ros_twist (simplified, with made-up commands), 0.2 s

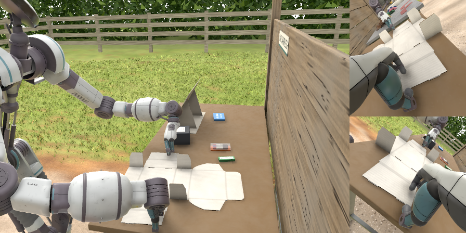R 676 -279 10, -1 7 -100, -5 100 7, 29, tips 24 24 134, 24 92 135, 9 54 93. L 656 269 11, 1 -7 -100, -5 100 -7, 29, tips 24 -24 133, 25 -92 135, 9 -55 93. Base. Camera 865 -1166 758, -11 93 -34, 99 11 -3

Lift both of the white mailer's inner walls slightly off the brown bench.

right_twist: {linear: {x: -0.026, y: 0.001, z: -0.012}, angular: {x: 0.00, y: 0.00, z: -0.11}}
right_gripper: {position: 0.029}
right_thumb: {thumb_x: 0.000, thumb_y: 0.000, thumb_z: 0.000}
right_index: {index_x: 0.000, index_y: 0.000, index_z: 0.000}
right_middle: {middle_x: 0.000, middle_y: 0.000, middle_z: 0.000}
left_twist: {linear: {x: 0.027, y: 0.001, z: -0.012}, angular: {x: 0.00, y: 0.00, z: -0.07}}
left_gripper: {position: 0.029}
left_thumb: {thumb_x: 0.000, thumb_y: 0.000, thumb_z: 0.000}
left_index: {index_x: 0.000, index_y: 0.000, index_z: 0.000}
left_middle: {middle_x: 0.000, middle_y: 0.000, middle_z: 0.000}
cmd_vel: {linear: {x: 0.000, y: 0.000}, angular: {z: 0.00}}
